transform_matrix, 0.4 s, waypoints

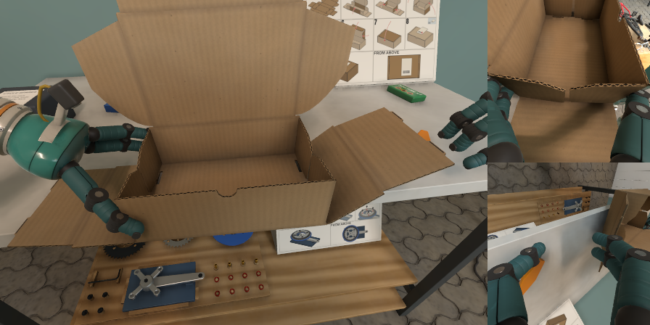R 406 -350 860, 19 61 -77, -6 79 62, 65, tips 0 -42 146, 12 40 146, -12 40 147. L 449 84 822, -3 -83 -56, -100 4 1, 126, tips 0 83 140, 12 -86 138, -12 -84 141. Base. Head -8 39. Camera 193 -12 1044, 77 -11 -63, -14 -99 0
right matrix: -0.980 -0.059 0.189 0.406 0.071 0.786 0.614 -0.350 -0.185 0.615 -0.766 0.860; gripper: 0.065; thumb: 0.000 -0.042 0.146; index: 0.012 0.040 0.146; middle: -0.012 0.040 0.147
left matrix: -0.015 -0.999 -0.034 0.449 -0.557 0.037 -0.830 0.084 0.831 0.006 -0.557 0.822; gripper: 0.126; thumb: 0.000 0.083 0.140; index: 0.012 -0.086 0.138; middle: -0.012 -0.084 0.141
base: 0.000 0.000 0.000
head: -0.142 0.679

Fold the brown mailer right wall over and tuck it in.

right matrix: -0.951 0.149 0.271 0.415 0.273 0.814 0.513 -0.305 -0.144 0.562 -0.815 0.919; gripper: 0.066; index: 0.012 0.041 0.146; middle: -0.012 0.041 0.147
left matrix: -0.012 -1.000 -0.024 0.447 -0.565 0.027 -0.825 0.083 0.825 0.004 -0.565 0.817; thumb: 0.000 0.064 0.148; index: 0.012 -0.075 0.144; middle: -0.012 -0.064 0.149
